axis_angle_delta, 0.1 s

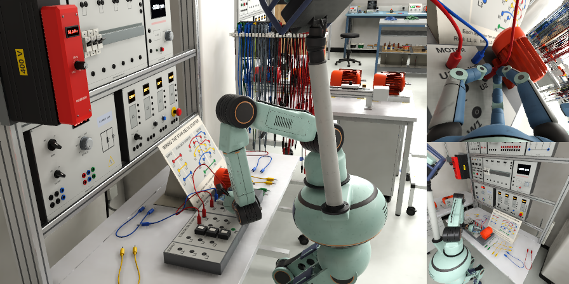R 294 65 82, 54 -81 -23, -78 -58 21, 5, tips 0 -21 146, 5 0 147, -5 2 148. Base. Camera -187 1486 881, 33 -87 -36, -94 -34 -3

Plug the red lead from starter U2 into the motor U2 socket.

position: 0.0 0.0 -0.2; rotation: 0.88 0.47 0.00 3.5; gripper: 2.9; thumb: 0.0 2.5 -1.3; index: -3.3 -1.6 -2.9; middle: 3.3 -1.8 -3.0
base: 0.0 0.0 0.0
